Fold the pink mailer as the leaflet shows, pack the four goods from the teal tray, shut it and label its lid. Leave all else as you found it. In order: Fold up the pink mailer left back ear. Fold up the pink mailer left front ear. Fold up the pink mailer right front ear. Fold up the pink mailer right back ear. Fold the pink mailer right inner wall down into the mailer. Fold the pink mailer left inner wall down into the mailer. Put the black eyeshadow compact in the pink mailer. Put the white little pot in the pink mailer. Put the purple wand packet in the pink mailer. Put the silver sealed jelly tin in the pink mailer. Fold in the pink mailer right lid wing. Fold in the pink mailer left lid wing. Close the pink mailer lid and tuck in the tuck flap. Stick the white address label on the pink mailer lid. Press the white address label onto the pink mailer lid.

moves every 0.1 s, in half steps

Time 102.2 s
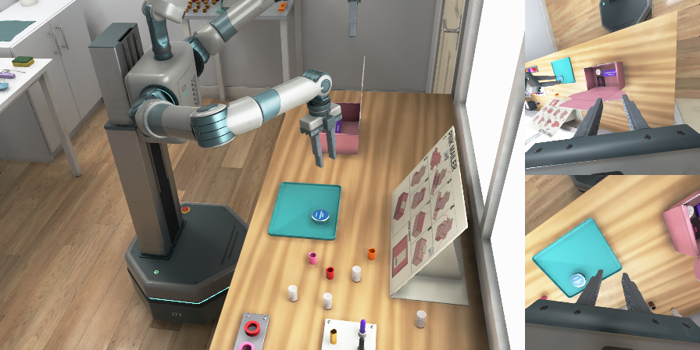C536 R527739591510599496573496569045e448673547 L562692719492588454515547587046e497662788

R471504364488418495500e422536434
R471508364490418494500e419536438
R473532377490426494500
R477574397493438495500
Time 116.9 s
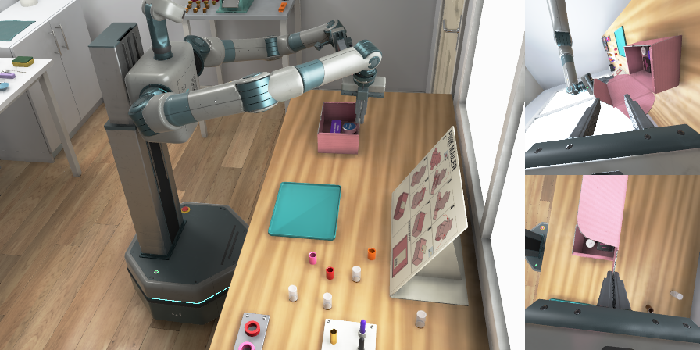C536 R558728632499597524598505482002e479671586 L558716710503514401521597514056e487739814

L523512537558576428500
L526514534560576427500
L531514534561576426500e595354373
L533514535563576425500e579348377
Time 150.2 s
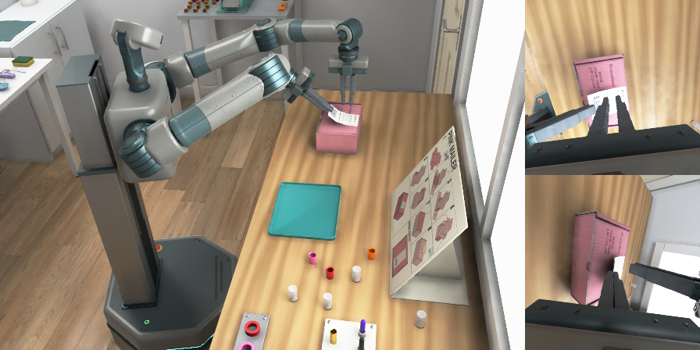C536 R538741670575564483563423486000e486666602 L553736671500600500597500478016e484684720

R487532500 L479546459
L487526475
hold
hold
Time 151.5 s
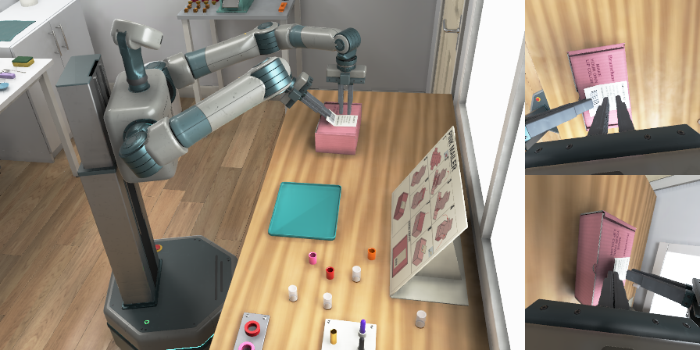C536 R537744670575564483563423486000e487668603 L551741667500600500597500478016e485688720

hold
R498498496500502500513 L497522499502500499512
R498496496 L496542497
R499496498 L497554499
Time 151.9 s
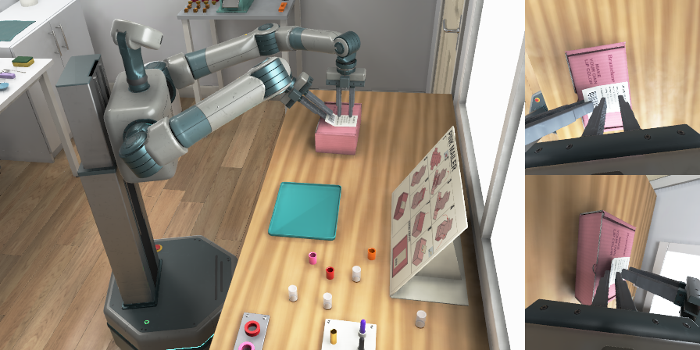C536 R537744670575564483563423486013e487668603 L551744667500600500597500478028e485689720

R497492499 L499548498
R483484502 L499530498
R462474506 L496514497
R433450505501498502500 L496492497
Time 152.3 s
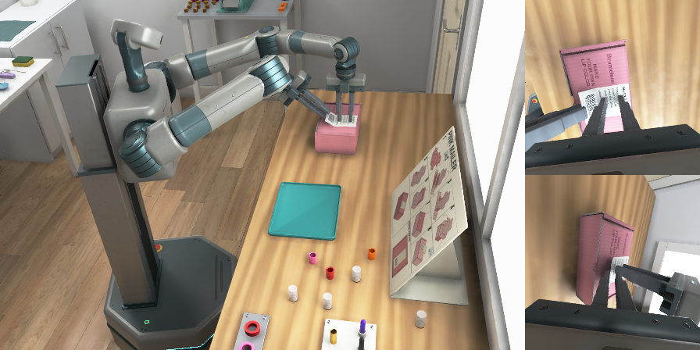C536 R534742670575564483563423486013e486667603 L551748667501600500598499478028e486692721

R418432492503498505500 L491476500
R425424453505500513500 L461468506e489482526
R440424412505500520500 L430468513e479482556
R455428381506502526500 L432492512e478494558
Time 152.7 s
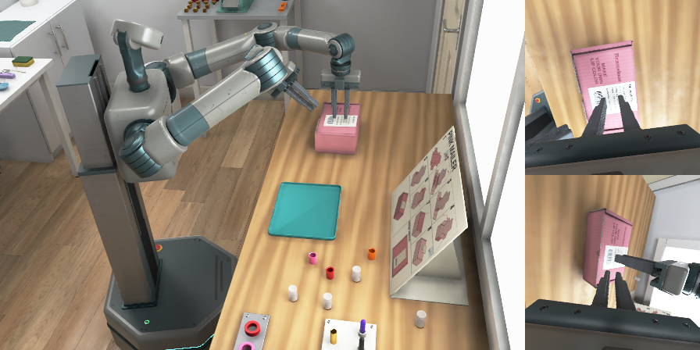C536 R523731663570569485568428484013e484659596 L545745669500600500597500478028e484690725

R463432369506500529500e496454343 L454516507
R467434364506500530500 L480532501
R469438368506500529500 L493534499
R476454400504502521500
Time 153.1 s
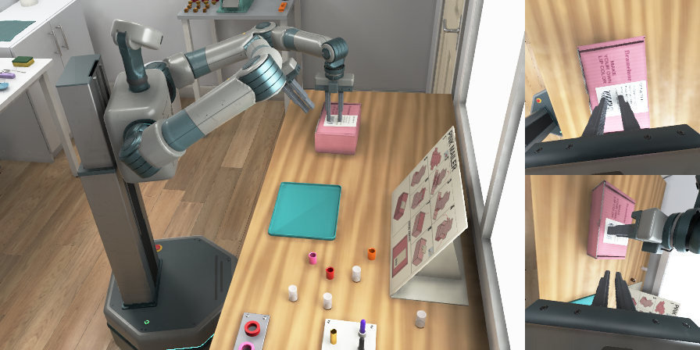C536 R519721643559580488578440482013e483652571 L541748669500600500597500478028e483691730

R484472441502502513500 L497506499
L498480501
L497450504
L498422523
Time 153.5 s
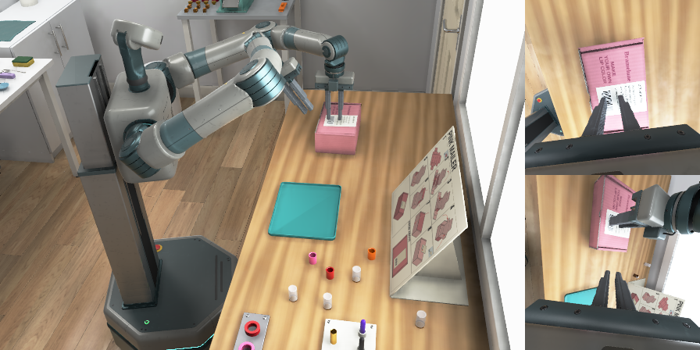C536 R517719638556582487580443482013e482651563 L541745670500600500597500478028e482691730

L499408543
L500404563
L503408572
L504408574e477448521
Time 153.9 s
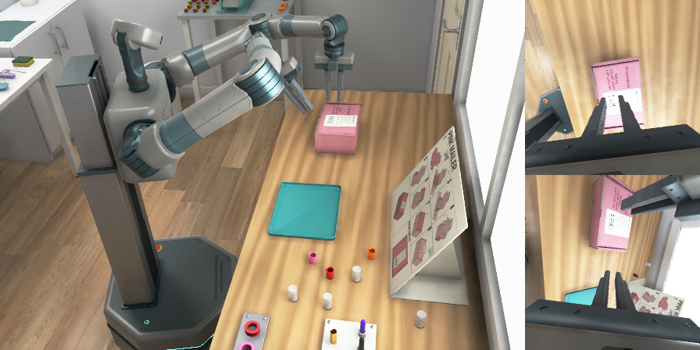C536 R517719638556582487580443481013e482651563 L542731679500600500597500478028e480684733

L502414571e473438518
L499434552500500500500e479446511
L498460528
hold
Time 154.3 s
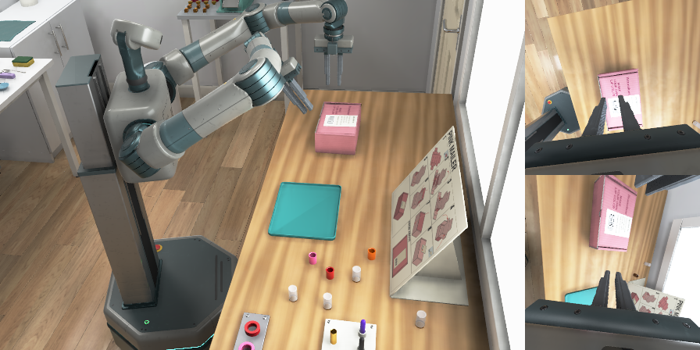C536 R517719638556582487580443481013e482651563 L542721687500600500597500478028e476676736

hold
hold
hold
R497498499
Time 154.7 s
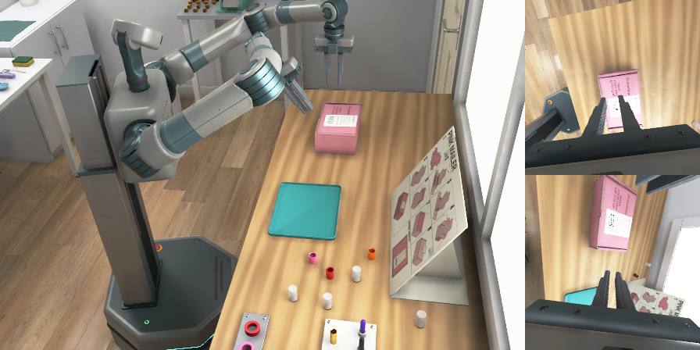C536 R517719638556582487580443481013e482651563 L542721687500600500597500478028e476675736

hold
hold
hold
hold
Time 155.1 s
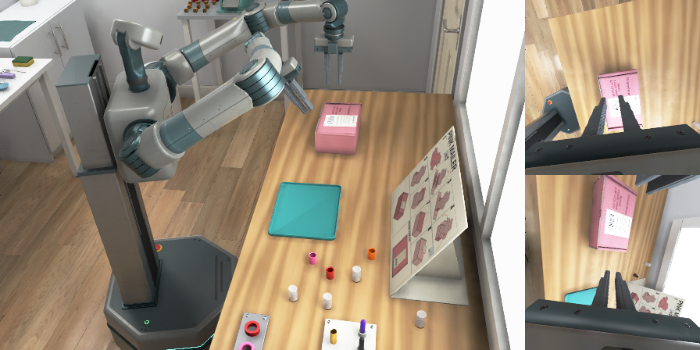C536 R517719638556582487580443481013e482651563 L542721687500600500597500478028e476675736

done
